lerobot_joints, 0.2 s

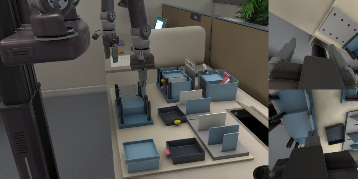R joints -32 40 40 90 0 10 -58, 354 -1 146, 0 0 -100, 100 0 0, 2. L joints 40 27 44 115 -1 -6 -19, 241 340 176, -1 -1 -100, 34 -94 1, 94. Torso joints 840. Base. Camera 194 -982 534, 11 92 -39, 99 -14 -5
{"right_j1.pos": -32.5, "right_j2.pos": 39.8, "right_j3.pos": 39.8, "right_j4.pos": 90.0, "right_j5.pos": -0.1, "right_j6.pos": 10.4, "right_j7.pos": -57.7, "right_grip.pos": 2, "left_j1.pos": 39.8, "left_j2.pos": 26.9, "left_j3.pos": 44.3, "left_j4.pos": 115.4, "left_j5.pos": -0.8, "left_j6.pos": -6.1, "left_j7.pos": -18.9, "left_grip.pos": 100, "t1.pos": 840.1, "forward.pos": 0.0, "left.pos": 0.0, "turn_left.pos": 0.0}

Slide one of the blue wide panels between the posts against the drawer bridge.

{"right_j1.pos": -32.6, "right_j2.pos": 45.9, "right_j3.pos": 40.6, "right_j4.pos": 85.6, "right_j5.pos": -1.1, "right_j6.pos": 7.7, "right_j7.pos": -56.6, "right_grip.pos": 0, "left_j1.pos": 39.8, "left_j2.pos": 26.9, "left_j3.pos": 44.3, "left_j4.pos": 115.4, "left_j5.pos": -0.8, "left_j6.pos": -6.1, "left_j7.pos": -18.9, "left_grip.pos": 100, "t1.pos": 840.2, "forward.pos": 0.0, "left.pos": 0.1, "turn_left.pos": 0.0}
